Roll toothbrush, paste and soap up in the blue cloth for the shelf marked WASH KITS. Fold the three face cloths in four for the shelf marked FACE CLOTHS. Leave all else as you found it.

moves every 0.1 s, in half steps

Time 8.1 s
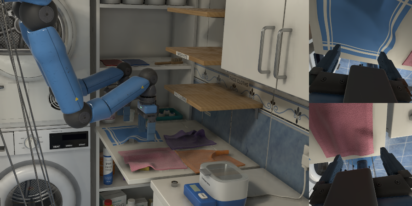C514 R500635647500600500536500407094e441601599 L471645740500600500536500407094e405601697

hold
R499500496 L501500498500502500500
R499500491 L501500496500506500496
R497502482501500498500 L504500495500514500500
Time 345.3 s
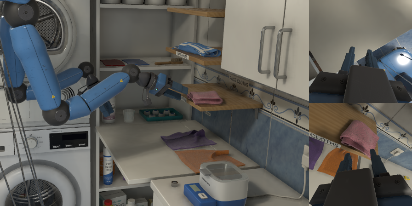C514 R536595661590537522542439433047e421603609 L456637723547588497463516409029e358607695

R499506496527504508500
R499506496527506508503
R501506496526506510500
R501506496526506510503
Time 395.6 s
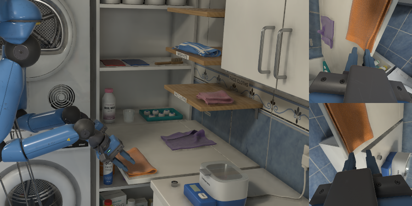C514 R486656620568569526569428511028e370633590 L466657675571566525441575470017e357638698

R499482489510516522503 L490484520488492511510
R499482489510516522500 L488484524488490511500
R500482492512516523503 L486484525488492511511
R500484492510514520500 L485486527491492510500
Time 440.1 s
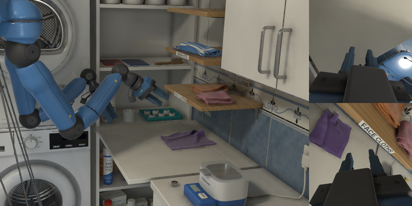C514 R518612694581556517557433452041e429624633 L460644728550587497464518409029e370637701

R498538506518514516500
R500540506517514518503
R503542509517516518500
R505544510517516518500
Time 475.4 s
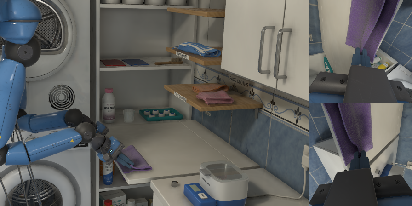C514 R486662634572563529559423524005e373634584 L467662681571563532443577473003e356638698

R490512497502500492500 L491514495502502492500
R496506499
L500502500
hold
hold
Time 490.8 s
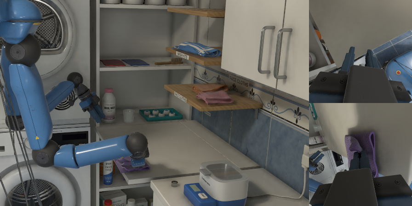C514 R491661641496562578523577440006e414636595 L444649742552585510468531410029e357638694

R497500491500500500516
R499498491
hold
R500500500
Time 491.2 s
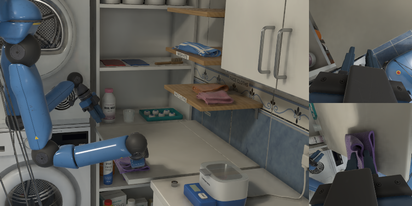C514 R490661639496562578523577440022e414636595 L444649742552585510468531410029e357638694

hold
hold
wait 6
R501498496498502499500
R503498490495502496503
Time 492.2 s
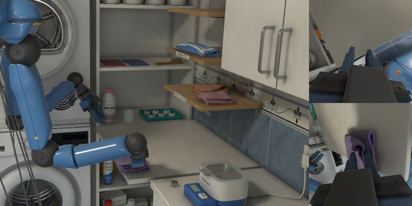C514 R491661639497563578523576439022e414636595 L444649742552585510468531410029e357638694

R505496485492504493503
R507494479490506491503
R508492475487504489503
R508492473482502490500
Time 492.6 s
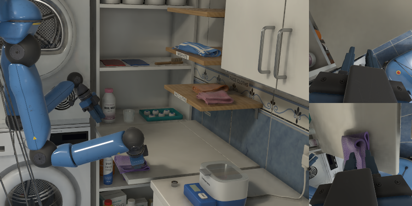C514 R492659634504570572526568432025e412637595 L444649742552585510468531410029e357638694

R510488476482502492500
R509486478482500492500
R507484483482500492500
R506482487485500495500
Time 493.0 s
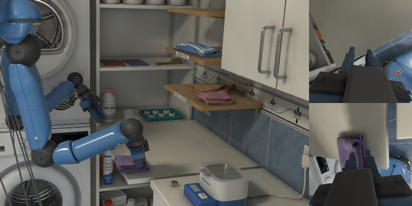C514 R494656629509579561529557423025e413636595 L444649742552585510468531410029e357638694

R503478490487500496500
R502476492487500494500
R502476494489500496500
R502478494490500497500
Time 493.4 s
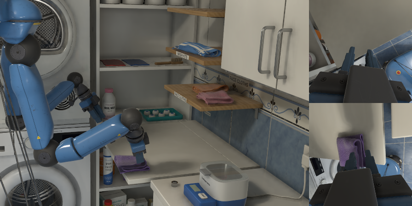C514 R494651628511584554531548418025e415636595 L444649742552585510468531410029e357638694

R501482496492500498500
R501488498
R500494500498498499500
hold
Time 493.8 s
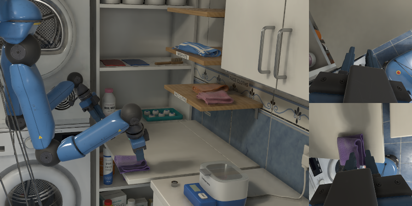C514 R494649627512585551532545417025e417636596 L444649742552585510468531410029e357638694

hold
hold
R506500508499502497500
R513500519495502496507
R520502529490500493500
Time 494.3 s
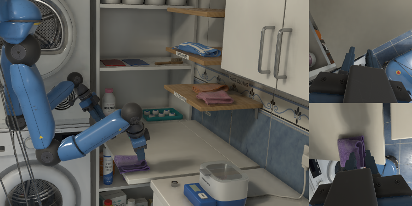C514 R496649629513586549532544416025e418636596 L444649742552585510468531410029e357638694

R527504540486500491513
R529504547485502489500
R529504547483502488519
R525506546483502488500
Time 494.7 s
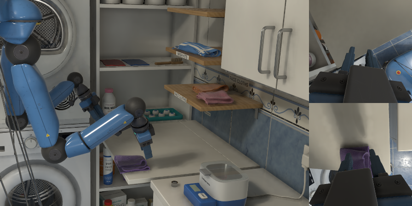C514 R502650639520590539534530411044e422634601 L444649742552585510468531410029e357638694

R524508543483502488506
R521510540483500488500
R517512539482500490500
R513518538483502495500
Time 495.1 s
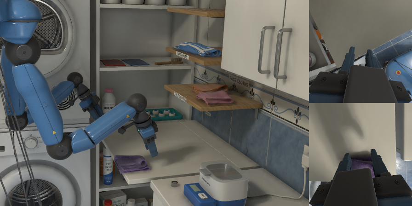C514 R507652648528593526536515408050e424633606 L444649742552585510468531410029e357638694

R508528534480504502500
R506538529482504505500
R502540526484502503500
R503532518489502503500
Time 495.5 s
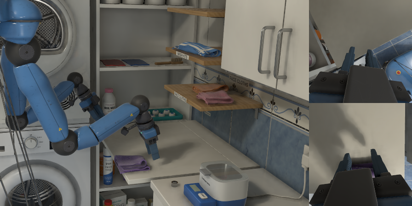C514 R509660655526596512533503406050e428631612 L444649742552585510468531410029e357638694

R501522511493502502500
R498512506
hold
R500500500500500500500
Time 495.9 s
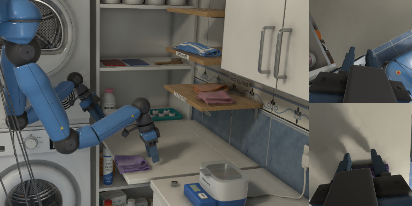C514 R509663656525596509532500405050e428631613 L444649742552585510468531410029e357638694

hold
hold
R498502499
R496508499
R495512496
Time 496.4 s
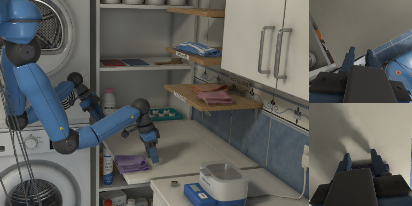C514 R508664656525596509532500405050e428631613 L444649742552585510468531410029e357638694

R493514496
R489510494
R485504495
R483500495
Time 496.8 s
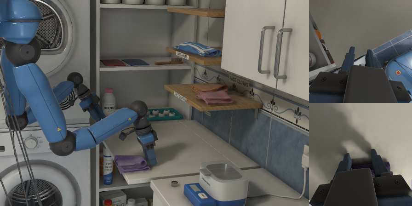C514 R506666655525596509532500405050e425632611 L444649742552585510468531410029e357638694

R482500492
R480500491
R478500491
R478500491
